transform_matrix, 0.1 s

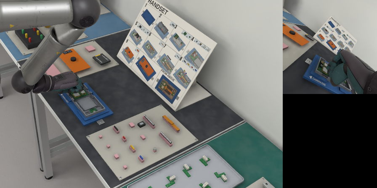R 435 51 42, 45 -1 -89, 89 -1 45, 0, tips 21 44 80, 17 47 124, 6 44 74, -10 40 66, -22 39 60. Base. Camera -64 -952 979, 48 59 -64, 81 -58 7
matrix: 0.013 0.891 0.453 0.435 1.000 -0.012 -0.006 0.051 0.000 0.453 -0.891 0.042; gripper: 0.000; thumb: 0.021 0.044 0.080; index: 0.017 0.047 0.124; middle: 0.006 0.044 0.074; ring: -0.010 0.040 0.066; little: -0.022 0.039 0.060
base: 0.000 0.000 0.000

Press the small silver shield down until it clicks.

matrix: 0.013 0.891 0.454 0.449 1.000 -0.011 -0.006 0.051 0.000 0.454 -0.891 0.046; index: 0.017 0.046 0.124; middle: 0.006 0.043 0.075; little: -0.022 0.038 0.060
